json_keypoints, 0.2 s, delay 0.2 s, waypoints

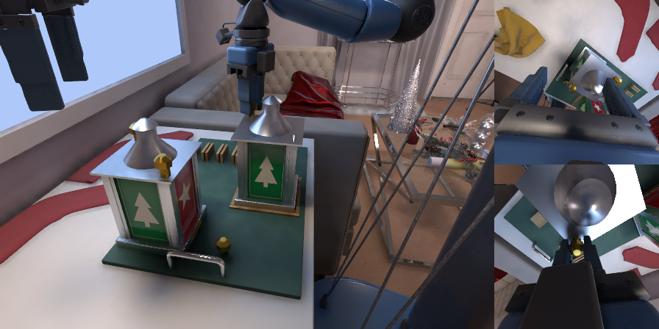R 398 -180 977, 0 0 -100, 65 76 0, 25. L 630 73 1097, 3 -2 -100, 18 -98 3, 94. Base. Camera 439 402 1179, -5 -86 -51, -100 6 0
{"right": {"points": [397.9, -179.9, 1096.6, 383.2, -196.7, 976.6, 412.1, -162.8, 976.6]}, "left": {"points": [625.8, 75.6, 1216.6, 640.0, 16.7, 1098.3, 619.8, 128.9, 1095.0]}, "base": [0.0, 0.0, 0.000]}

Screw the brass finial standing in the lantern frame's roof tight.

{"right": {"points": [397.8, -179.9, 1096.8, 379.9, -179.4, 976.8, 415.4, -179.7, 976.8]}, "left": {"points": [625.9, 75.4, 1216.4, 640.1, 16.5, 1098.1, 619.9, 128.7, 1094.8]}, "base": [0.5, 0.2, 0.000]}
